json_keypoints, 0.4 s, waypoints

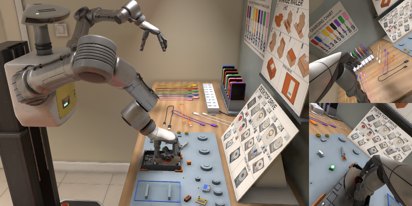R 556 -170 36, 6 0 -100, 99 15 6, 12, tips 16 31 122, 18 71 124, 7 47 80, -11 44 71. L 452 419 335, 0 0 -100, -100 0 0, 104, tips 9 10 133, 25 -112 135, 6 -113 135, -11 -113 131. Base. Camera 605 -1133 662, -9 92 -38, 100 9 -2
{"right": {"points": [549.1, -170.1, 155.5, 540.2, -172.3, 34.8, 571.4, -167.7, 36.5], "thumb": [16.5, 31.1, 122.1], "index": [18.0, 70.7, 124.0], "middle": [7.1, 47.0, 80.2], "ring": [-10.7, 43.7, 71.0]}, "left": {"points": [451.7, 419.8, 454.5, 390.1, 419.4, 334.4, 513.8, 419.5, 334.7], "thumb": [8.8, 9.9, 133.1], "index": [24.9, -112.5, 134.8], "middle": [6.5, -112.6, 135.3], "ring": [-11.4, -113.3, 131.3]}, "base": [0.0, 0.0, 0.000]}

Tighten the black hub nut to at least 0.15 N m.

{"right": {"points": [549.0, -170.6, 155.5, 544.2, -171.7, 35.0, 567.4, -168.3, 36.3], "thumb": [17.5, 36.1, 122.1], "index": [18.6, 64.5, 122.5], "middle": [7.1, 47.0, 80.3], "ring": [-10.7, 43.7, 71.1]}, "left": {"points": [451.1, 418.9, 455.1, 389.4, 418.9, 335.0, 513.1, 418.9, 335.2]}, "base": [0.2, -0.2, 0.000]}
